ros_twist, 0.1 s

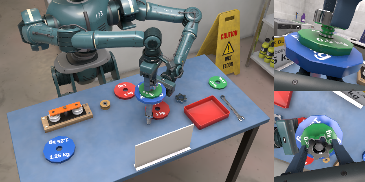R 480 137 249, 0 0 -100, 64 -77 0, 57. L 483 133 167, 50 -86 -1, -86 -50 1, 27. Base. Camera 1267 -283 1056, -66 30 -69, 42 91 0

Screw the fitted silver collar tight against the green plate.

right_twist: {linear: {x: 0.005, y: -0.002, z: -0.004}, angular: {x: 0.00, y: 0.01, z: -2.03}}
right_gripper: {position: 0.032}
left_twist: {linear: {x: 0.000, y: 0.000, z: 0.000}, angular: {x: 0.00, y: 0.00, z: 0.00}}
left_gripper: {position: 0.008}
cmd_vel: {linear: {x: 0.000, y: 0.000}, angular: {z: 0.00}}
